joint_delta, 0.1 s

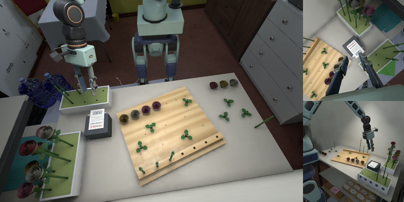R joints 34 30 1 102 8 29 -20, 531 -304 1051, 32 -12 -94, -34 -94 0, 41. Torso joints 451. Base. Camera 904 -18 1524, -53 -3 -85, 2 100 -5

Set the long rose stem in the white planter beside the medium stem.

R428498481485482508567500 B500500500
